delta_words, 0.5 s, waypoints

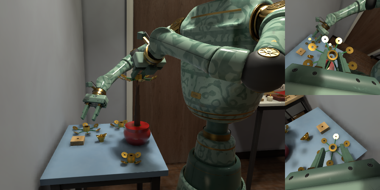R -247 327 909, -22 65 -73, -96 0 29, 47. L -15 106 787, -38 60 70, 88 1 47, 30. Base. Camera 383, 0 23 97, 100 -2 0

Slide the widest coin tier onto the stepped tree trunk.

L down 84 near 2 tipaway 0 close 5 B500500500
